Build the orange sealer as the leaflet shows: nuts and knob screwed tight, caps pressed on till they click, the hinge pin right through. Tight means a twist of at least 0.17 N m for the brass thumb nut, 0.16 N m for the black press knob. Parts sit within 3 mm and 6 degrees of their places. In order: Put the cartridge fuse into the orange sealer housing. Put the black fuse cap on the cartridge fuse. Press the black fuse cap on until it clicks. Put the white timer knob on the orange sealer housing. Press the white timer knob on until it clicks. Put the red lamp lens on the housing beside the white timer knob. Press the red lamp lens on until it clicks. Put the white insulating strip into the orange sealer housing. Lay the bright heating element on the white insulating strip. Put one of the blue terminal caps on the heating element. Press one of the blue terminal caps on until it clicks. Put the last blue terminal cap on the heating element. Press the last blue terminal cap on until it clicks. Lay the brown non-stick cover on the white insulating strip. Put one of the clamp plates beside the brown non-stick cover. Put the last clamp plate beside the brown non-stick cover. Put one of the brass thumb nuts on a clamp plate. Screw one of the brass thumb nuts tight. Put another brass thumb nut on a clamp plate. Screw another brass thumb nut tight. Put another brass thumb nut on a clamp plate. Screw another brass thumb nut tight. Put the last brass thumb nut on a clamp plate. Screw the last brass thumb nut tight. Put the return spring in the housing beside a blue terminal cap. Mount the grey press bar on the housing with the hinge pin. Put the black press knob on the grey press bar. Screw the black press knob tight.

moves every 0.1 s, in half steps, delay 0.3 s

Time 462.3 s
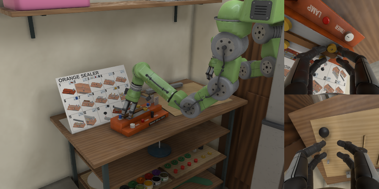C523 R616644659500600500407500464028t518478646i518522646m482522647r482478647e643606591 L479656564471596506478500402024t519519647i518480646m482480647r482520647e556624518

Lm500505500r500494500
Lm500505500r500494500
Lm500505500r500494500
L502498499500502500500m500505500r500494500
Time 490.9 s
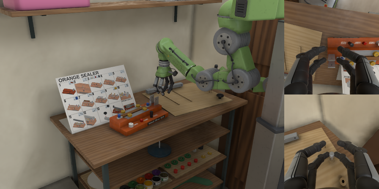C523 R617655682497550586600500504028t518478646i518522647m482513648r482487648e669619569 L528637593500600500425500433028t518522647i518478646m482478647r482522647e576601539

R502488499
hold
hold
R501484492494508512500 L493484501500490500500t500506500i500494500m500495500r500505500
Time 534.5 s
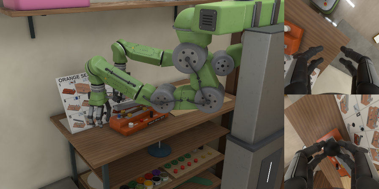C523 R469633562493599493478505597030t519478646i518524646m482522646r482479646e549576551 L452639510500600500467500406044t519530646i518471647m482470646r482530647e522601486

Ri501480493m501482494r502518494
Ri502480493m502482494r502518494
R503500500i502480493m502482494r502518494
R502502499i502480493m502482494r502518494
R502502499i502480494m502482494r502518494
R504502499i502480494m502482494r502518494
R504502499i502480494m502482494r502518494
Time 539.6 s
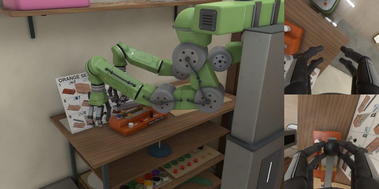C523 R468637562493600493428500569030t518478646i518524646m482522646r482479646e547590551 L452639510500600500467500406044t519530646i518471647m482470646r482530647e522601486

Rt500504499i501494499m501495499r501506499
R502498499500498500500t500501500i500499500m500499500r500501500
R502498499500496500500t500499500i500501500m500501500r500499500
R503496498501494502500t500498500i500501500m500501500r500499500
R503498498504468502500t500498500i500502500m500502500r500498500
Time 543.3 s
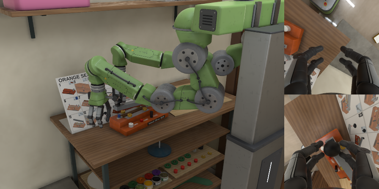C523 R468637562493600493475505597042t519471647i518529647m482529647r482471646e549577551 L452639510500600500467500406044t519530646i518471647m482470646r482530647e522601486

R504498499500506500500
R503500500500506500500t500505500i500495500m500494500r500504500
R503500500498514501500t500505500i500494500m500494500r500504500
R504498499496554498500t500501500i500494500m500499500r500504500
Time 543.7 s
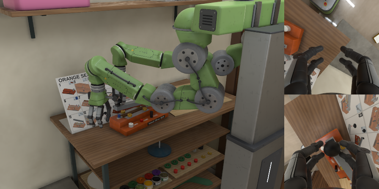C523 R468636562493600493476505597040t519472647i518528647m482528647r482472646e549577551 L452639510500600500467500406044t519530646i518471647m482470646r482530647e522601486

R504498499492596493500i500498499m500497499r500501500
R503498498491616492500t500505498i500493497m500491497r500506498
R503498500491620492500t500510497i500488496m500485496r500512497
R504498499491622492500t500512496i500485495m500483494r500515495
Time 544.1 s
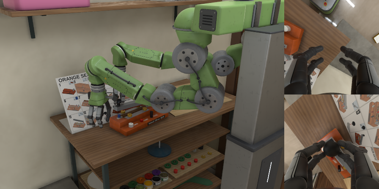C523 R468637562492599493493506600031t519476647i518523647m482524647r482475647e549579551 L452639510500600500467500406044t519530646i518471647m482470646r482530647e522601486

R503498498491624492500
R503500498491624492500
R502498499491622492500
R503498498491622492500
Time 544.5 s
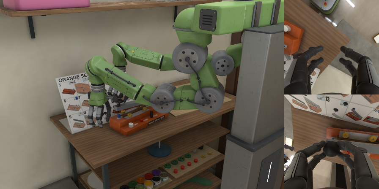C523 R468636562493599493571510570028t519478646i518522646m482523647r482477646e548582551 L452639510500600500467500406044t519530646i518471647m482470646r482530647e522601486

R503498498491622492500
R503498498491622492500
R503496500491622492500
R502498499491622492500
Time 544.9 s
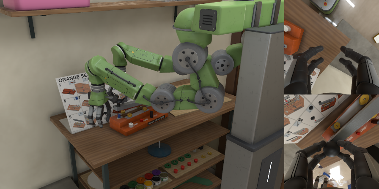C523 R468637562493599493599507489028t519478646i518522646m482523646r482477646e548585551 L452639510500600500467500406044t519530646i518471647m482470646r482530647e522601486

R502498499491624492500
R503498498491624492500
R504498499491622492500
R504498499491620492500
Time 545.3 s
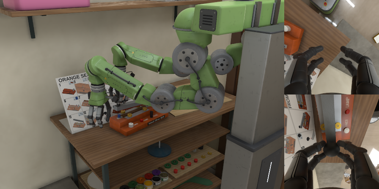C523 R468637562492599493555498417028t519478646i518522646m482523646r482477646e548587551 L452639510500600500467500406044t519530646i518471647m482470646r482530647e522601486

R504498499491622492500
R503498500491622492500
R503498500491622492500
R503498500491622492500
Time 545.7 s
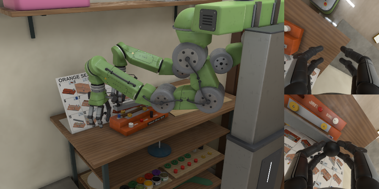C523 R468637562493600494471492405028t519478646i518522646m482523646r482477646e547589551 L452639510500600500467500406044t519530646i518471647m482470646r482530647e522601486

R504498499491624492500
R504498499489624493500
R504498499492622493500
R504498499491622492500
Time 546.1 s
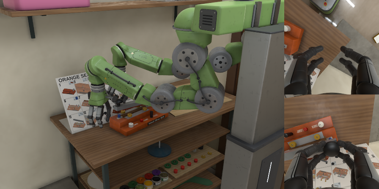C523 R468637562493600494408491463028t519478646i518522646m482523646r482477646e547589551 L452639510500600500467500406044t519530646i518471647m482470646r482530647e522601486

R504498499492614493500
R504498499495574497500
hold
hold
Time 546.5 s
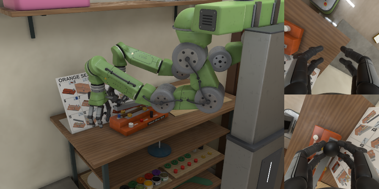C523 R468637562493600493412497548028t519478646i518522646m482523646r482477646e547590551 L452639510500600500467500406044t519530646i518471647m482470646r482530647e522601486

R503498500500500500500
hold
hold
hold
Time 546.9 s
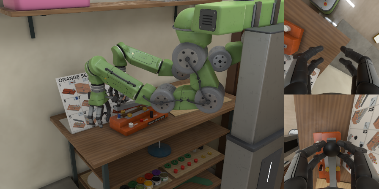C523 R468637562493600493433500574028t519478646i518522646m482523646r482477646e547591551 L452639510500600500467500406044t519530646i518471647m482470646r482530647e522601486

R504498499500498500500t499507498i500489497m500488497r500511497
R504498499500496500500t500502499i500496499m500496499r500504499
R504498499501496502500t500499500i500501500m500501500r500499500
R504498499501488502500t500499500i500501500m500501500r500499500
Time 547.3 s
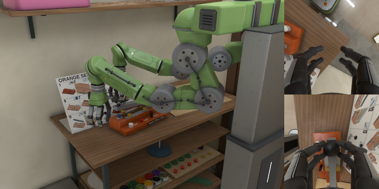C523 R468637562493600493433500574028t519478646i518522646m482523646r482477646e547590551 L452639510500600500467500406044t519530646i518471647m482470646r482530647e522601486

R503498498504448505500t500498500i500502500m500502500r500499500
R503498500506404508500t500498500i500502500m500502500r500498500
R504498499509382508500t500496500i500504500m500504500r500496500
R504498499509378508500i500503500
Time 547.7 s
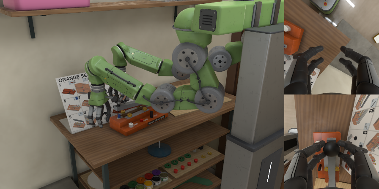C523 R468637562493600493429500571031t519476646i518524646m482524647r482475646e547590551 L452639510500600500467500406044t519530646i518471647m482470646r482530647e522601486

R504498499509378508500i500503500r500498500
R503498500509378508500
R503498500509378508500t499499500
R504498499509376508500i500501500
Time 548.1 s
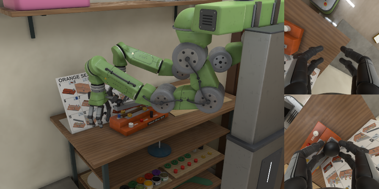C523 R468637562493599493400493502038t519473646i518527647m482528647r482472646e547590551 L452639510500600500467500406044t519530646i518471647m482470646r482530647e522601486

R504498499509376508500
R504498499509378508500
R504498499509378508500
R504498499509378508500
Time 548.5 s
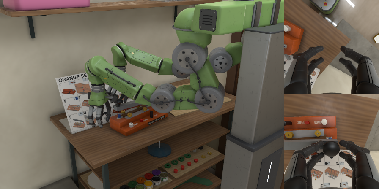C523 R468637562493600493435490424041t518472646i518528647m482529647r482471646e547589551 L452639510500600500467500406044t519530646i518471647m482470646r482530647e522601486

R504498499509378508500
R504498499509378508500
R504498499507378509500
R502498499507378509500
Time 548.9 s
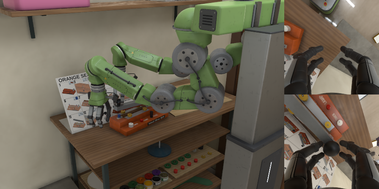C523 R468637562493600493518494402041t518471646i518529647m482529647r482471646e547587551 L452639510500600500467500406044t519530646i518471647m482470646r482530647e522601486

R503498500510378510500
R504498499510376510500
R504498499509378508500
R503498500509378508500
